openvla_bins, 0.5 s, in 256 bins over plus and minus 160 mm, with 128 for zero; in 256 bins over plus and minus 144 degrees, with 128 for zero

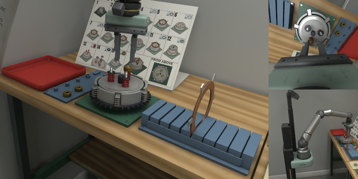R -27 -94 756, -7 90 42, -98 -13 11, 32. Camera 372, 7 -90 -43

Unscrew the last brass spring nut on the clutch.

134 146 137 127 136 132 73
